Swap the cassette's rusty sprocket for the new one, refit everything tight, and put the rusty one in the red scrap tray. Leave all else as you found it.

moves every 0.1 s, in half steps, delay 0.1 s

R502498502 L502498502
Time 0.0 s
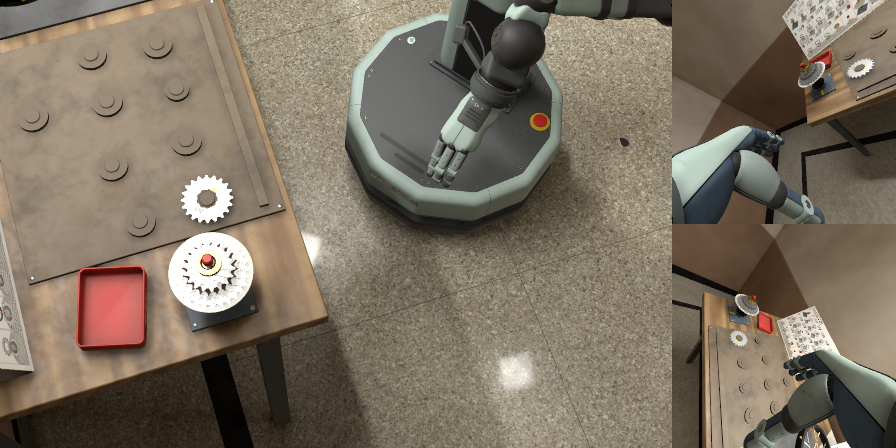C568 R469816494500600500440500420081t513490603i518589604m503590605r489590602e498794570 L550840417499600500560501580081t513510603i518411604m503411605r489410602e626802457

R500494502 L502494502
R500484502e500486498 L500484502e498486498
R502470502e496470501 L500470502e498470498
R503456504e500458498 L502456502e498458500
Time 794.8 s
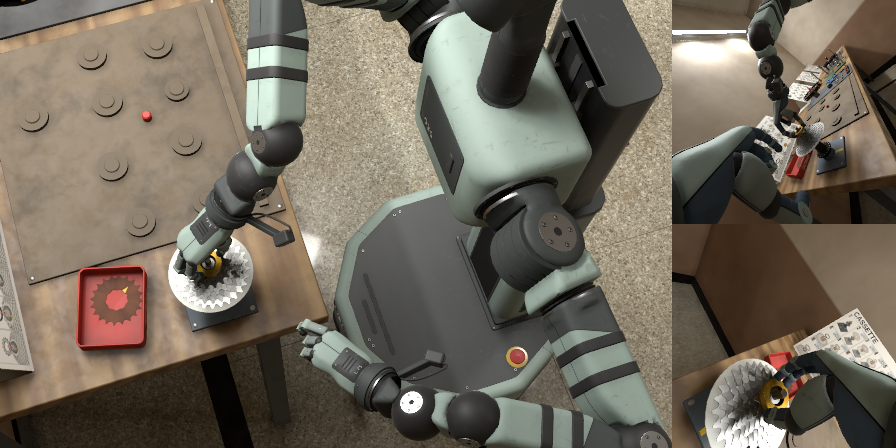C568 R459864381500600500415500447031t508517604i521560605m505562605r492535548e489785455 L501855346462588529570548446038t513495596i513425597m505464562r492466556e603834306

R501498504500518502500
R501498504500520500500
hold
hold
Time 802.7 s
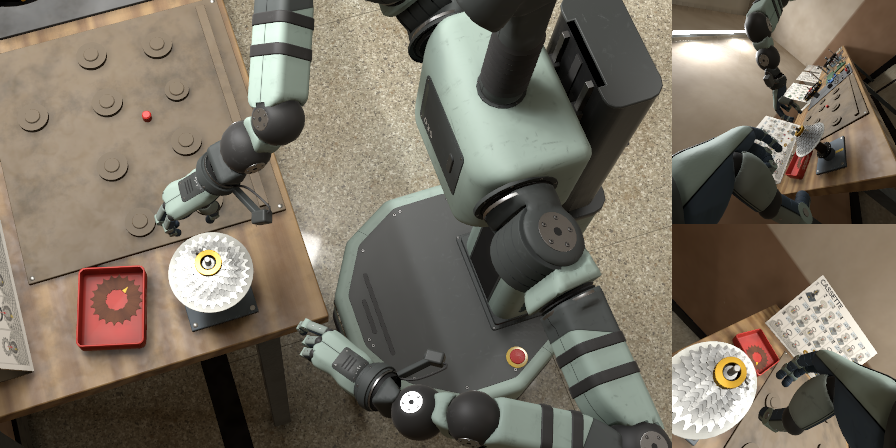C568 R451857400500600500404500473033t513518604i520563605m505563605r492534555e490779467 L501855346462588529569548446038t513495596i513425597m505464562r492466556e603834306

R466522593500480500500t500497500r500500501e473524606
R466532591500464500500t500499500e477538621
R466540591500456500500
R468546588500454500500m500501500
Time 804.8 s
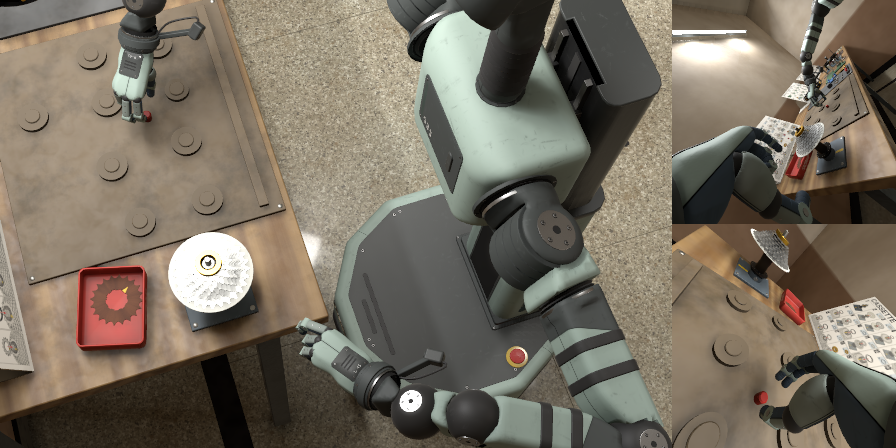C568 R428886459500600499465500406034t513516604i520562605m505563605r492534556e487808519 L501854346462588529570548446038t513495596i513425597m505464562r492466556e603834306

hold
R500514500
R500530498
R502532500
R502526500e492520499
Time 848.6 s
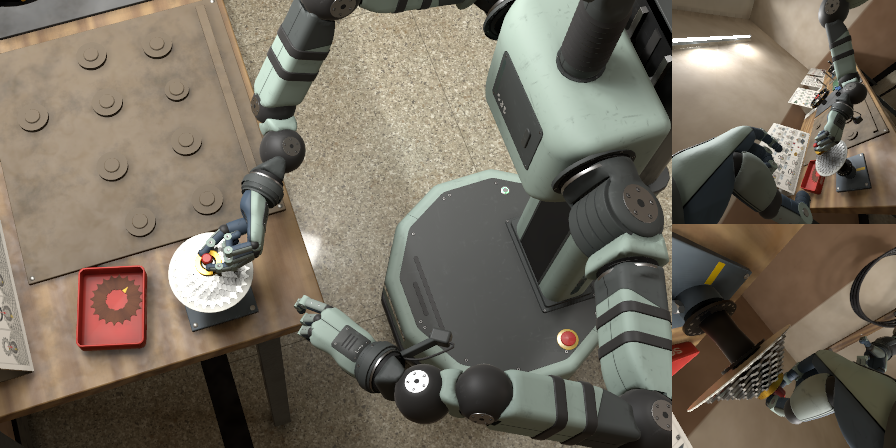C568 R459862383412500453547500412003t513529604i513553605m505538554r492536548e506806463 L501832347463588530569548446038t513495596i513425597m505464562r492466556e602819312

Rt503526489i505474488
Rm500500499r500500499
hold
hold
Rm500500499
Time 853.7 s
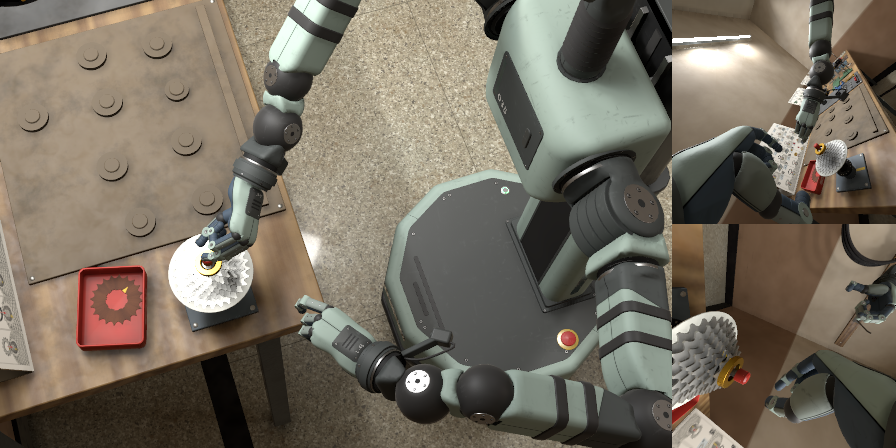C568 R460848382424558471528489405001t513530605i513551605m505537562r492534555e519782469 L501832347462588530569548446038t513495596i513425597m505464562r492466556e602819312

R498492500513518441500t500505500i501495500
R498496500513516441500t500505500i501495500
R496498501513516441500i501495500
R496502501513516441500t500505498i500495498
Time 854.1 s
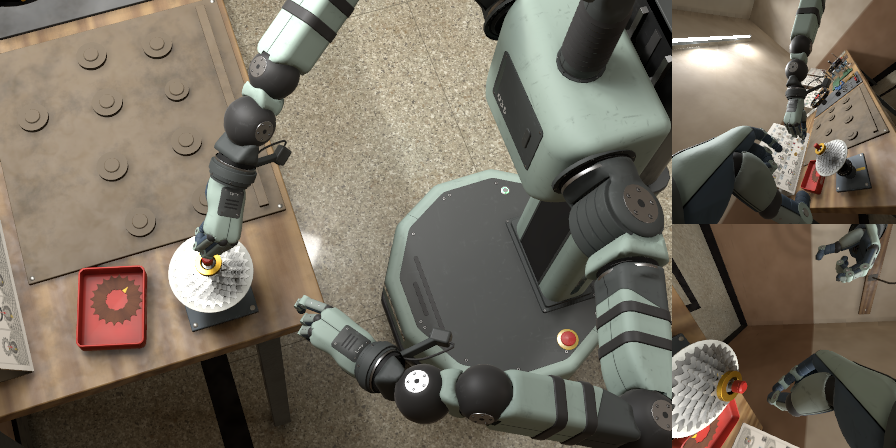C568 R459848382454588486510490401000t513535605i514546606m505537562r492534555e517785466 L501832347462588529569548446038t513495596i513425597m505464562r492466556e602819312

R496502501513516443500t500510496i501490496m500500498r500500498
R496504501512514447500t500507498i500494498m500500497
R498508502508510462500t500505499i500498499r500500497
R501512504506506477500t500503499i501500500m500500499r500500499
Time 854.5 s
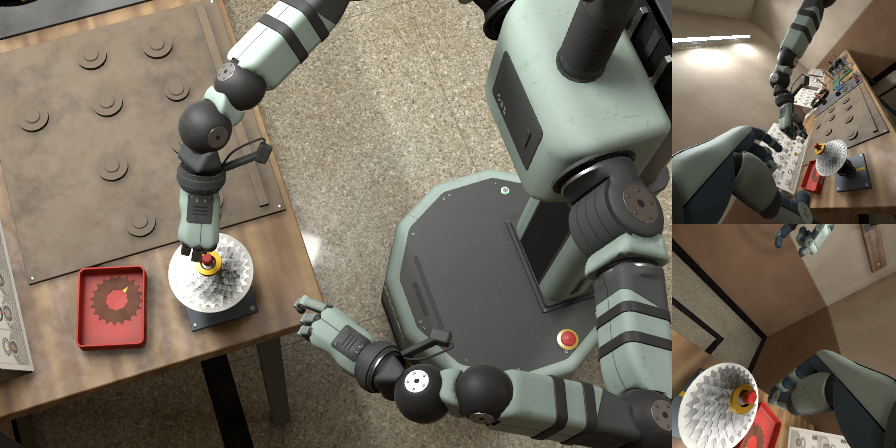C568 R459849382489599497497497400000t512534605i514542605m505537561r492534554e513794460 L501832347462588529569548446038t513495596i513425597m505464562r492466556e602819312

R503518504502502489500t501503499i500501500m500500501r500500501
R503524504t501503499m500500502r500500502
R503518504500500500500
Rm500500502r500500501
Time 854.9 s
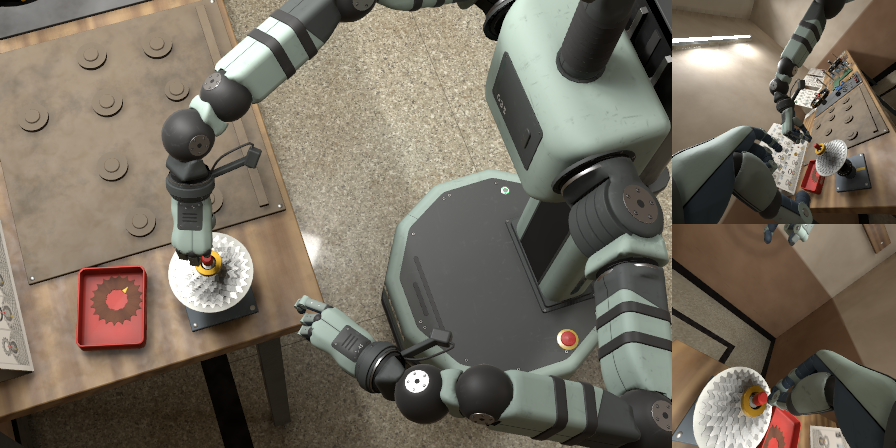C568 R459854382500600500494500400000t512533605i514542605m505537561r492534554e511800458 L501832347462588529569548446038t513495596i513425597m505464562r492466556e602819312

hold
Rr500500501
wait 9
Rt500504499i500499500
Rt500504498m500500499r500500499
Rt501505498i501498499
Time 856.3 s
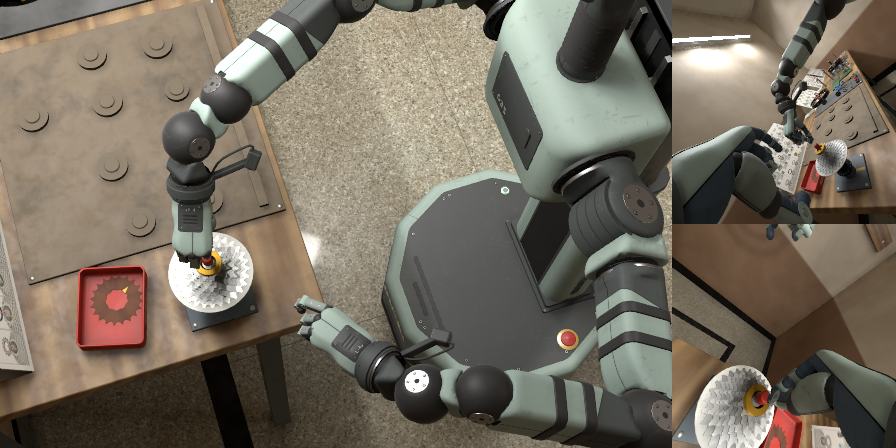C568 R459854382500600500494500400000t512534605i514543605m505537562r492534555e511800458 L501832347462588530569548446038t513495596i513425597m505464562r492466556e602819312

Rt501506498i501497499m500500498r500500498
Ri501496498m500500497r500500498
R500506502r500500498
R500516500m500500498r500500498
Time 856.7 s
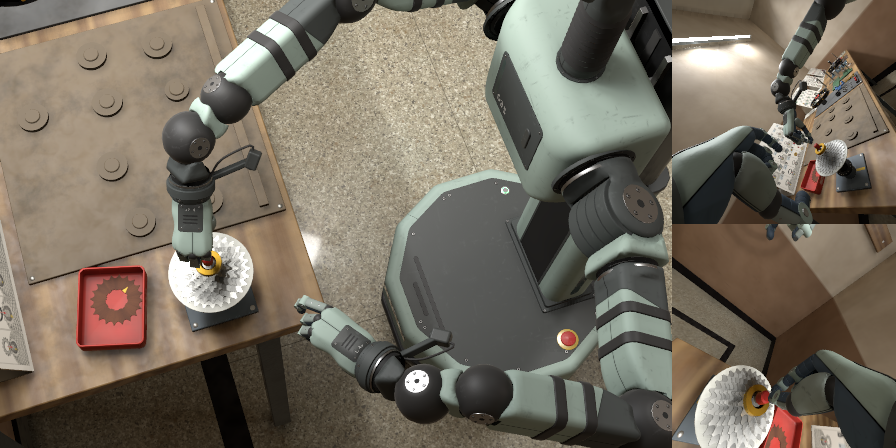C568 R459855382500600500494500400000t512535604i515544605m505537559r492534553e510801458 L501832347462588530569548446038t513495596i513425597m505464562r492466556e602819312

R500516500m500500498r500501498
hold
hold
Ri501496499
Rt500504498
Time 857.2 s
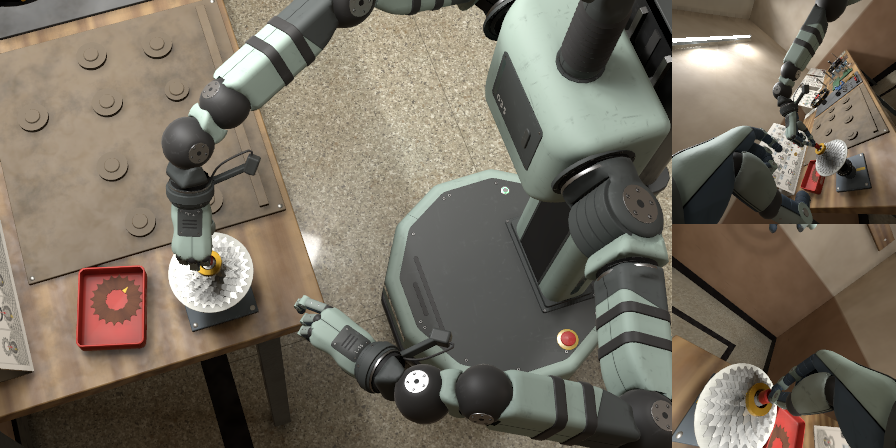C568 R459857381500600500494500400000t512536604i515544606m505537557r492535551e510802457 L501832347462588530569548446038t513495596i513425597m505464562r492466556e602819312

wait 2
R502502502
R503504504
R503506504
R503506504t501506498i501494497
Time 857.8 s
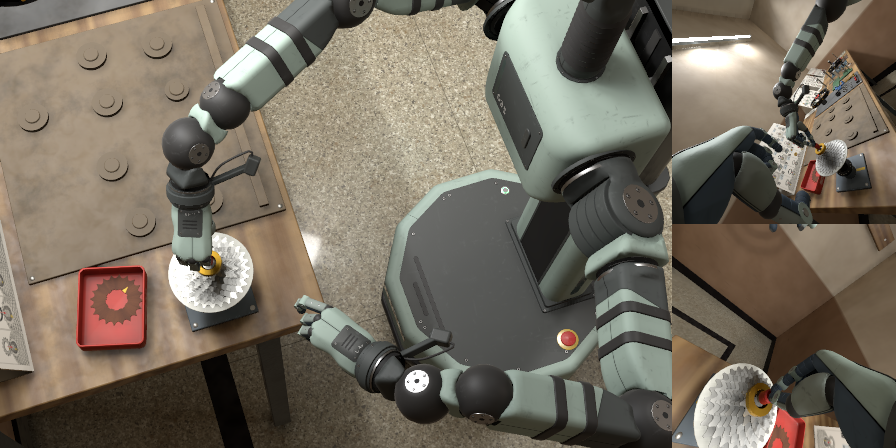C568 R459858381500600500494500400000t512536604i515544606m505537557r492535551e510802457 L501832347462588530569548446038t513495596i513425597m505464562r492466556e602819312

R503508504t501511497i501489496m500500499r500500499
R503512504t501512496i501488495m500500498r500500498
R502514502
R502514502t501511497i499490496m500500498r500500498
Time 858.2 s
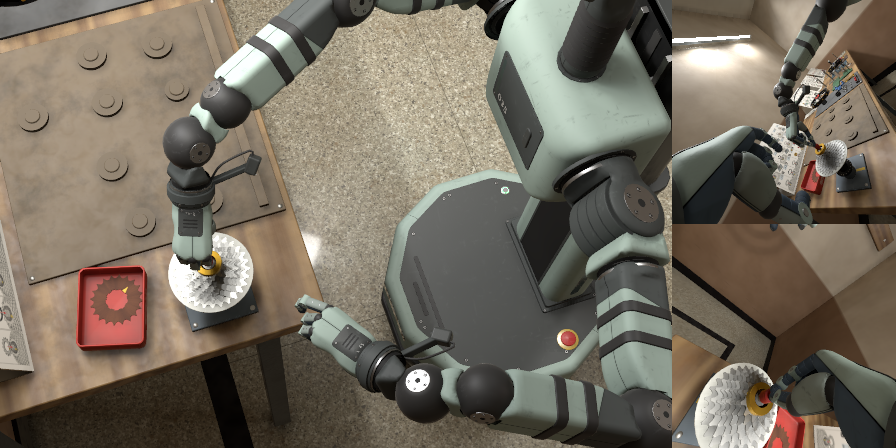C568 R459858382499600500494500400000t512537604i517543605m505537556r492535550e510802457 L501832347462588529569548446038t513495596i513425597m505464562r492466556e602819312

R502514502t501509498i498492497
Ri499492497r499500500
Rt502509497i501489496m500500501
Ri502489496m500500501
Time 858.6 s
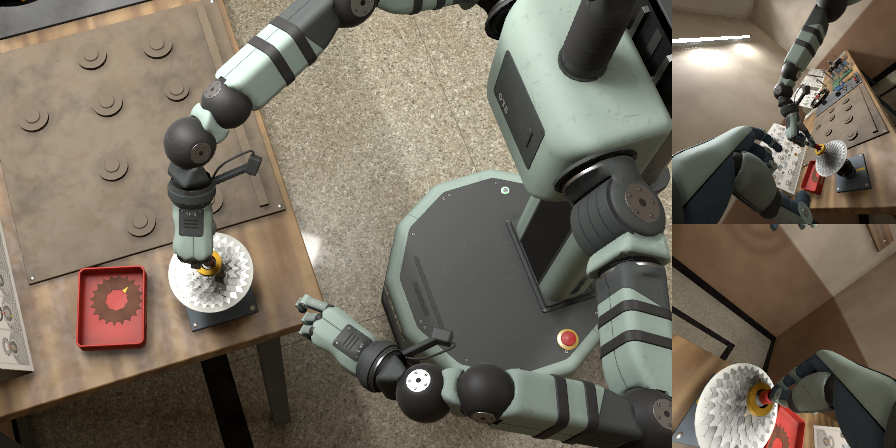C568 R459858381499600500494500400000t511537605i514544606m506537555r491535549e510802457 L501832347462588529569548446038t513495596i513425597m505464562r492466556e601819312

hold
Ri502489496m500500499
Ri502488496r501501499
Ri502489496
Rt502507497i502491497
Rt502505498i501493498m500500501r500499501
Rt502506497i501493497m500500502r500499502
Rt502508496i501490496
R503508504t502510496i501489495m500501500r500501500
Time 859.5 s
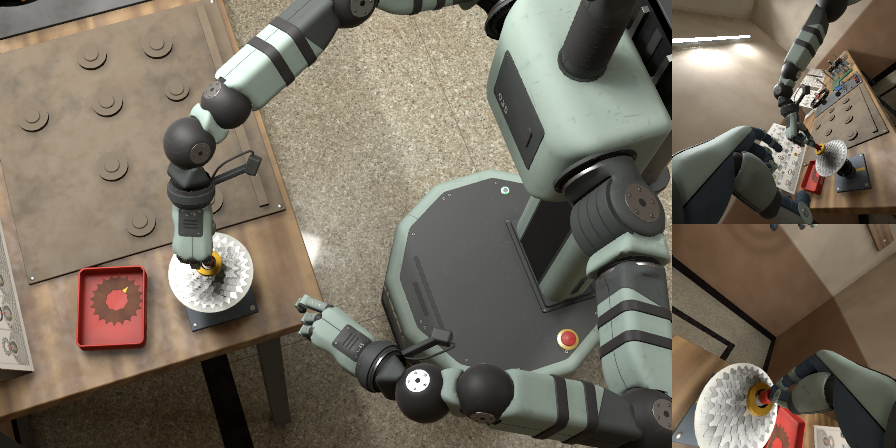C568 R459858381499600500494500400000t512536604i516543605m506537556r492535549e510803457 L501832347462588529569548446038t513495596i513425597m505464562r492466556e601819312

R503486504t501505499i499496499m500500499r500500499
R503462508t502503499i499498499m500500501r499500500
R513444518t502492502i497510503m500499503r500499502
R528444534t502474502i498528502m500500505r500499505
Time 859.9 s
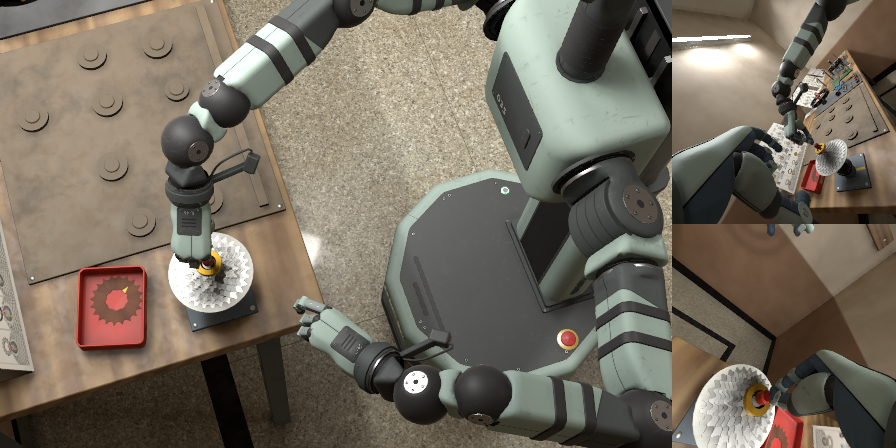C568 R459854381500600500494500400000t511535604i516542605m506537556r492535549e511801457 L501832347463588530569548446038t513495596i513425597m505464562r492466556e601819312

R543450552t501464500i497535500m500500505
R551456567i499530498m500500504r500499504e518434576
R555458574t500483498i499518497e522440584
R554462572
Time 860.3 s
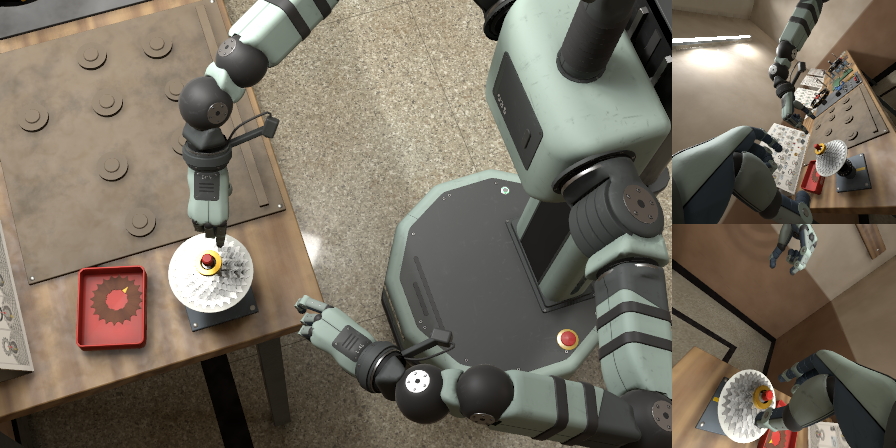C568 R468842393500600500494500400040t512502605i513574608m506537562r492534554e516783475 L501832347462588530569548446038t513495596i513425597m505464562r492466556e602819312

R554464568i500505498
R548466561i500504498
R538472548i500504498
R528480536i500504498
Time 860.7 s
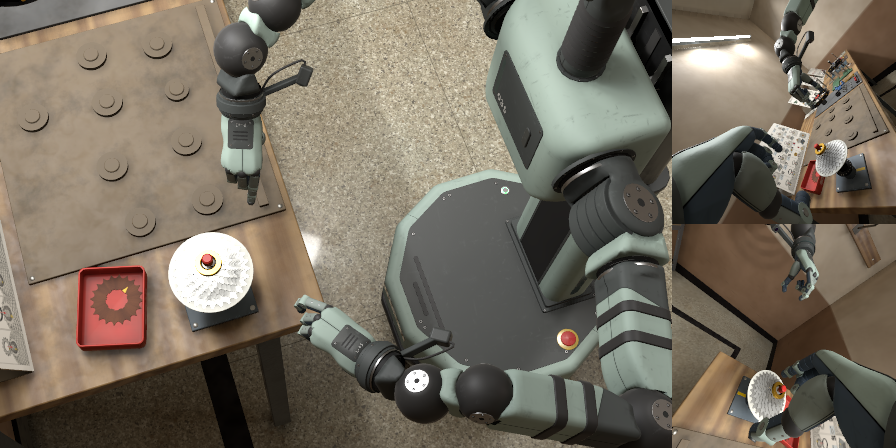C568 R479835407500600500494500400046t512498605i513576607m505537562r492533555e523775490 L501832347462588530569548446038t513495596i513425597m505464562r492466556e602819312

R513490518i500504498
Ri500504498
R500500502i500504498
Ri500504498
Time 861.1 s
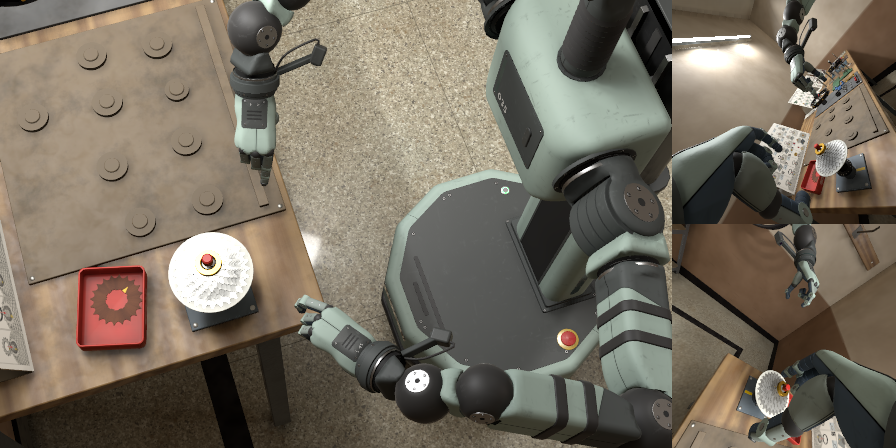C568 R482833410500600500494500400046t512498605i513577607m505537562r492533555e525774492 L501832347462588530569548446038t513495596i513425597m505464562r492466556e602819312

Ri500504498
Ri500504498
Ri500504498
hold
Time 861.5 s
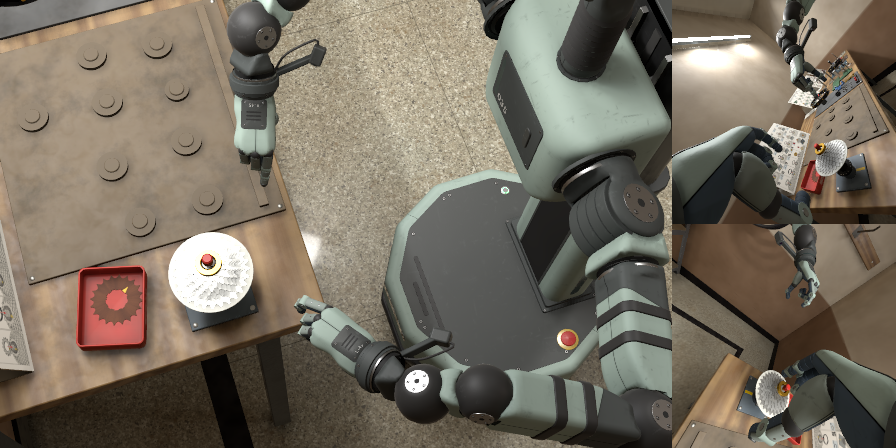C568 R482833410500600500494500400046t512498605i513577607m505537562r492533555e525774492 L501832347462588530569548446038t513495596i513425597m505464562r492466556e602819312

Ri500503498
Ri500503498
Ri500503498
Ri500504498
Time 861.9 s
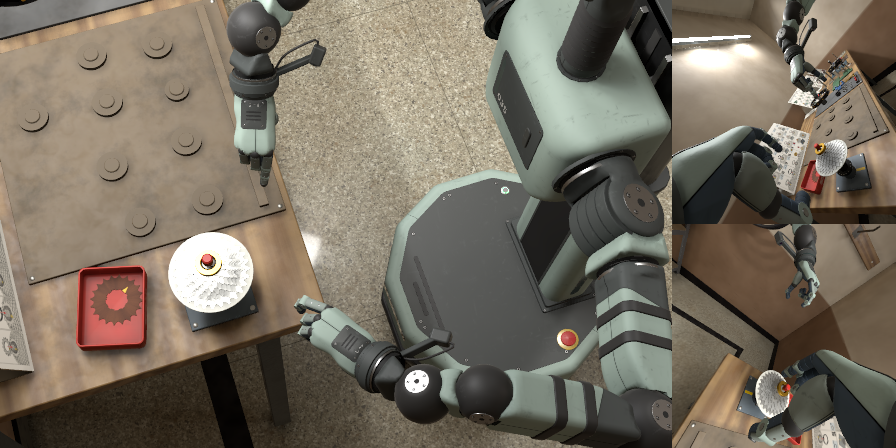C568 R482833410500600500494500400046t512498605i513577607m505537562r492533555e525774492 L501832347462588530569548446038t513495596i513425597m505464562r492466556e602819312

Ri500504498
Ri500504498
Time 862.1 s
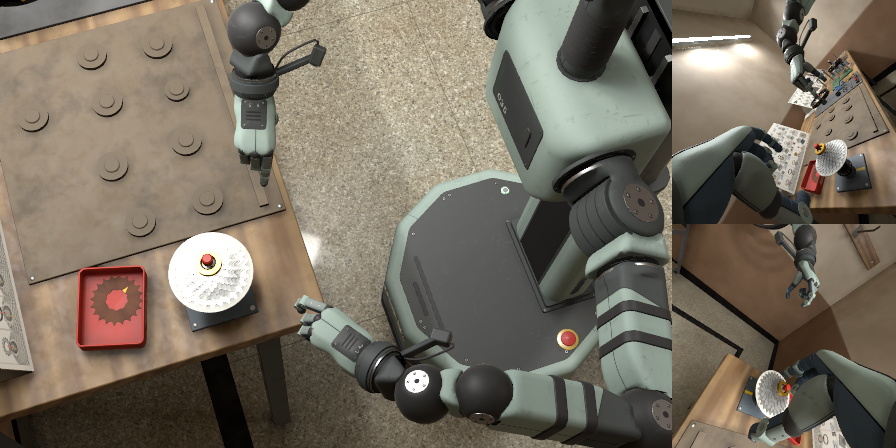C568 R482833410500600500494500400046t512498605i513577607m505537562r492533555e525774492 L501832347462588530569548446038t513495596i513425597m505464562r492466556e602819312

Ri500504498
Ri500504498
Ri500503498
Ri500503498
Ri500503498
Ri500504498
Ri500504498
Ri500504498
Ri500504498
Ri500504498
Ri500503498
Ri500503498
Ri500503498
Ri500504498
Ri500504498
Ri500504498
Ri500504498
Ri500504498
Ri500503498
Ri500503498
Ri500503498
Ri500504498
Ri500504498
Ri500504498
Ri500504498
Ri500504498
Ri500503498
Ri500503498
Ri500503498
Ri500504498
Ri500504498
Ri500504498
Ri500504498
Ri500504498
Ri500503498
Ri500503498
Ri500503498
Ri500504498
Ri500504498
Ri500504498
Ri500504498
Ri500503498
Ri500503498
Ri500503498
Ri500504498
Ri500504498
Ri500504498
Ri500504498
Ri500504498
Ri500504498
Ri500503498
Ri500503498
Ri500503498
Ri500504498
Ri500504498
Ri500504498
Ri500504498
Ri500503498
Ri500503498
Ri500503498
Ri500504498
Ri500504498
Ri500504498
Ri500504498
Ri500504498
Ri500504498
Ri500503498
Ri500503498
Ri500503498
Ri500504498
Ri500504498
Ri500504498
hold
Ri500503498
Ri500503498
Ri500503498
Ri500504498
Ri500504498
Ri500504498
Ri500504498
Ri500504498
Ri500504498
Ri500503498
Ri500503498
Ri500503498
Ri500504498
Ri500504498
Ri500504498
Ri500504498
Ri500503498
Ri500503498
Ri500503498
Ri500504498
Ri500504498
Ri500504498
Ri500504498
Ri500504498
Ri500504498
Ri500503498
Ri500503498
Ri500503498
Ri500504498
Ri500504498
Ri500504498
Ri500504498
Ri500503498
Ri500503498
Ri500503498
Ri500504498
Ri500504498
Ri500504498
Ri500504498
Ri500504498
Ri500503498
Ri500503498
Ri500503498
Ri500504498
Ri500504498
Ri500504498
Ri500504498
Ri500504498
Ri500503498
Ri500503498
Ri500503498
Ri500504498
Ri500504498
Ri500504498
Ri500504498
Ri500504498
Ri500503498
Ri500503498
Ri500503498
Ri500504498
Ri500504498
Ri500504498
Ri500504498
Ri500504498
Ri500503498
Ri500503498
Ri500503498
done
